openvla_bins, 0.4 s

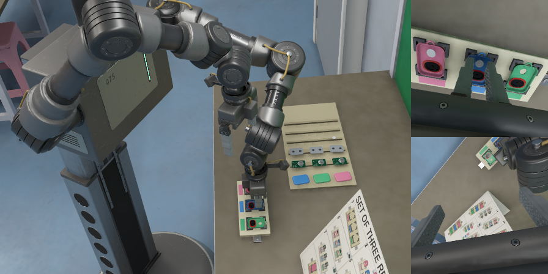R 87 -4 1358, 11 73 68, 52 -62 59, 110. L 164 197 1700, 11 73 68, -1 68 -73, 18. Camera 1349, -11 -73 -68

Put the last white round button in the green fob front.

128 128 128 128 128 128 255 148 104 134 128 128 128 48
